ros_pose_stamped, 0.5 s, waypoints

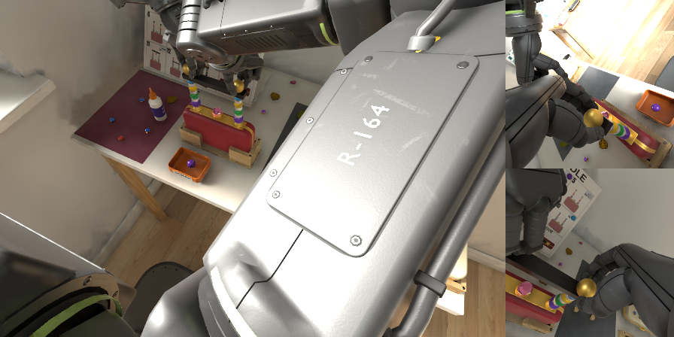R 530 -31 256, 0 0 -100, 99 -14 0, 20, tips 11 22 104, 20 55 105, 5 54 104, -8 34 48, -18 34 43. L 530 90 255, 0 0 -100, 34 94 0, 20, tips 12 -24 104, 20 -57 105, 5 -55 105, -9 -35 48, -18 -35 43. Base. Camera 149 -220 644, 47 17 -87, 41 -91 4
right_pose: {position: {x: 0.5301, y: -0.0307, z: 0.2557}, orientation: {x: 0.755, y: 0.656, z: -0.002, w: 0.001}}
right_gripper: {position: 0.0196}
right_thumb: {thumb_x: 0.0111, thumb_y: 0.0222, thumb_z: 0.1040}
right_index: {index_x: 0.0205, index_y: 0.0547, index_z: 0.1053}
right_middle: {middle_x: 0.0049, middle_y: 0.0540, middle_z: 0.1045}
right_ring: {ring_x: -0.0081, ring_y: 0.0345, ring_z: 0.0477}
right_little: {little_x: -0.0181, little_y: 0.0341, little_z: 0.0434}
left_pose: {position: {x: 0.5304, y: 0.0903, z: 0.2553}, orientation: {x: -0.175, y: -0.985, z: -0.001, w: 0.000}}
left_gripper: {position: 0.0199}
left_thumb: {thumb_x: 0.0119, thumb_y: -0.0236, thumb_z: 0.1042}
left_index: {index_x: 0.0201, index_y: -0.0568, index_z: 0.1051}
left_middle: {middle_x: 0.0049, middle_y: -0.0554, middle_z: 0.1050}
left_ring: {ring_x: -0.0085, ring_y: -0.0348, ring_z: 0.0475}
left_little: {little_x: -0.0182, little_y: -0.0352, little_z: 0.0429}
base: {forward: 0.0000, left: 0.0000, turn_left: 0.000}

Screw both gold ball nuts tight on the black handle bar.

right_pose: {position: {x: 0.5296, y: -0.0315, z: 0.2554}, orientation: {x: 0.324, y: 0.946, z: -0.002, w: -0.001}}
right_gripper: {position: 0.0329}
right_thumb: {thumb_x: 0.0123, thumb_y: 0.0164, thumb_z: 0.1041}
right_index: {index_x: 0.0204, index_y: 0.0610, index_z: 0.1052}
right_middle: {middle_x: 0.0048, middle_y: 0.0631, middle_z: 0.1047}
right_ring: {ring_x: -0.0081, ring_y: 0.0335, ring_z: 0.0531}
right_little: {little_x: -0.0181, little_y: 0.0331, little_z: 0.0464}
left_pose: {position: {x: 0.5291, y: 0.0906, z: 0.2555}, orientation: {x: 0.343, y: -0.939, z: -0.004, w: 0.001}}
left_gripper: {position: 0.0336}
left_thumb: {thumb_x: 0.0129, thumb_y: -0.0175, thumb_z: 0.1042}
left_index: {index_x: 0.0203, index_y: -0.0653, index_z: 0.1050}
left_middle: {middle_x: 0.0049, middle_y: -0.0629, middle_z: 0.1051}
left_ring: {ring_x: -0.0085, ring_y: -0.0338, ring_z: 0.0505}
left_little: {little_x: -0.0183, little_y: -0.0342, little_z: 0.0451}
base: {forward: -0.0002, left: 0.0001, turn_left: 0.000}
